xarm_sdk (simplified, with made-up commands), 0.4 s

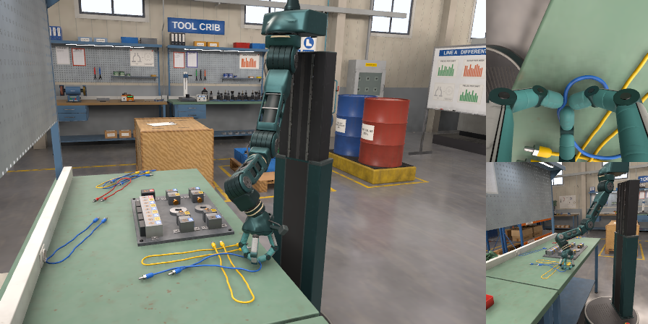R 468 206 854, 16 8 -98, 86 -51 9, 9, tips 0 -14 136, 10 6 135, -10 6 135. Base. Camera 1268 820 1414, -74 -63 -24, -65 76 2
arm.set_servo_cartesian([467.8, 205.9, 853.6, 174.6, -8.7, 60.0])
arm.set_gripper_position(51)
arm.move_thumb(0.0, -14.5, 135.8)
arm.move_index(10.1, 5.8, 135.3)
arm.move_middle(-10.4, 6.0, 135.3)
base.move(0.0, 0.0, 0.0)

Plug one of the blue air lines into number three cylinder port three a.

arm.set_servo_cartesian([467.9, 205.9, 853.4, 174.6, -8.7, 60.0])
arm.set_gripper_position(145)
arm.move_thumb(0.0, -21.2, 136.4)
arm.move_index(18.8, 10.5, 136.4)
arm.move_middle(-18.3, 10.3, 136.9)
